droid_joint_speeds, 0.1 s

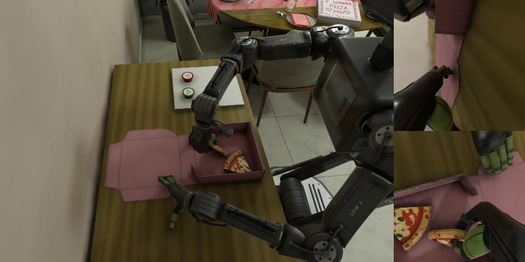R joints 83 4 -89 68 82 -86 25, 475 27 856, -45 -36 -82, 64 52 -57, 5, tips 15 31 124, 23 51 125, 6 50 125, -10 41 61, -22 40 55. L joints 44 39 -43 79 70 -47 -81, 636 234 811, 66 15 -74, -13 99 8, 96, tips 15 36 106, 21 -130 107, 4 -130 109, -13 -131 105, -30 -124 85. Torso joints 372. Base. Camera 554 612 1683, -2 -62 -78, -100 2 1

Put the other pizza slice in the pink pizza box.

[-0.14, 0.04, -0.01, 0.06, -0.25, 0.27, 0.12, 1.00, 0.000, 0.000, 0.000, -0.003, -0.012, 0.000, 0.000, 0.000, 0.000, 0.000, 0.000, 0.000, 0.000, 0.000, 0.000, 0.00, -0.01, 0.00, -0.01, -0.01, 0.01, 0.00, 0.00, 0.000, 0.000, 0.000, 0.000, 0.000, 0.000, 0.000, 0.000, 0.000, 0.000, 0.000, 0.000, 0.000, 0.000, 0.000, 0.005, 0.000, 0.000, 0.00]
